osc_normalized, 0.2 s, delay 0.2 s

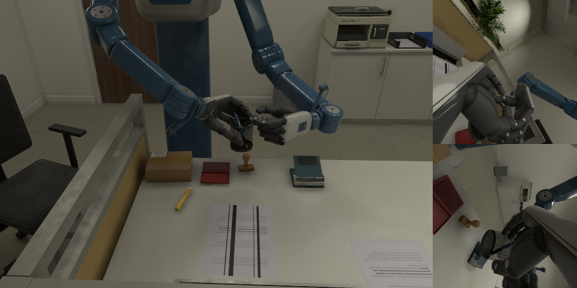R 654 302 954, 9 78 -62, -99 11 0, 73, tips 21 19 177, 29 114 178, 6 113 178, -18 108 172, -39 111 155. L 668 346 1039, -29 -95 7, -96 29 -1, 18, tips 24 -39 154, 24 -95 156, 9 -61 105, -14 -57 94, -30 -55 85. Camera 1732 282 1546, -86 -5 -51, -5 100 -2

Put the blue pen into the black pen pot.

[0.069, 0.081, 0.002, -0.004, 0.012, -0.225, 0.15, 0.000, 0.000, 0.000, 0.000, 0.000, 0.000, 0.000, 0.000, 0.000, 0.000, 0.000, 0.000, 0.000, 0.000, 0.000, 0.029, 0.125, 0.025, -0.009, 0.004, 0.029, 0.61, 0.004, 0.003, -0.008, 0.000, 0.000, 0.000, 0.000, 0.000, 0.000, 0.000, 0.000, 0.000, 0.000, 0.000, 0.000]
